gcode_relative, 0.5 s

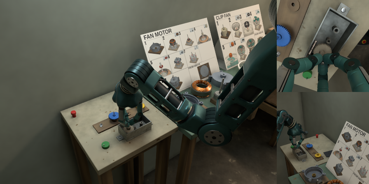R 434 152 65, -1 1 -100, -99 17 1, 1, tips 0 -9 152, 7 4 152, -7 4 152. Base. Camera -24 519 606, 61 -55 -57, -68 -74 -1

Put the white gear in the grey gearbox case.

G91 G1 X-0.1 Y0.0 Z-9.2 A0.0 B0.0 C0.0 S0.0
M100 (middle) 0.0 -1.0 -1.0
